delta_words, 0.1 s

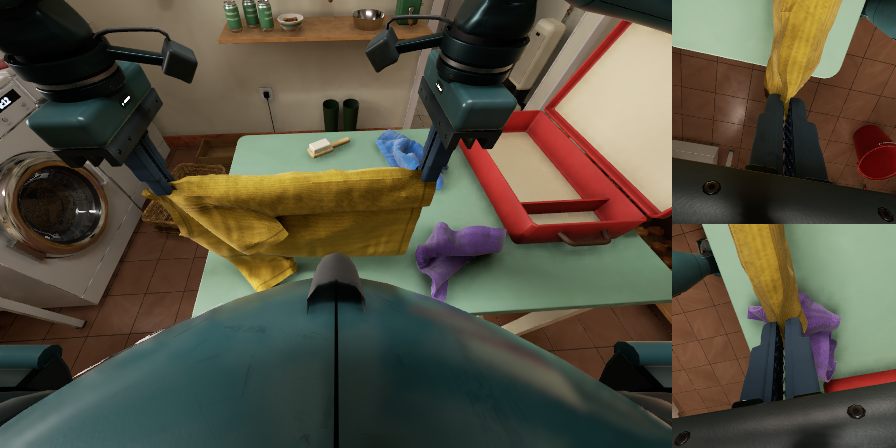R 124 230 254, -1 100 -1, -6 1 100, 4. L -225 233 233, 0 100 -1, 5 -1 -100, 4. Base. Head 0 54. Camera 496, 0 81 58, 100 0 0

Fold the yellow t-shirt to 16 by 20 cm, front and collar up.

R left 1 down 21 away 24 tipaway 0 close 1 L left 1 down 21 away 24 tipaway 0 close 1 B500500500 E501500
